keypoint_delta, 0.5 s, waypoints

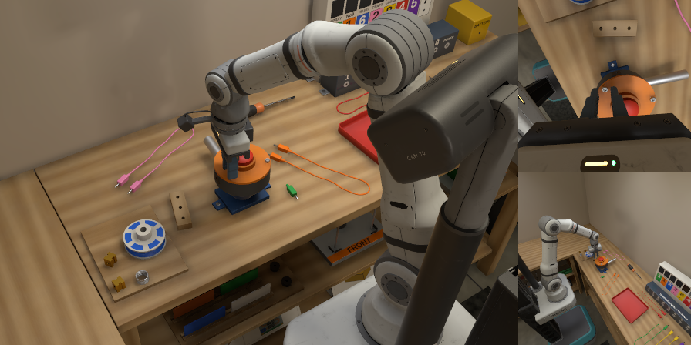R -39 934 941, 0 100 0, -35 0 94, 20. Base. Camera 1920, 2 71 71, 100 -2 0

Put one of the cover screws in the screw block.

R500514500 B500500500
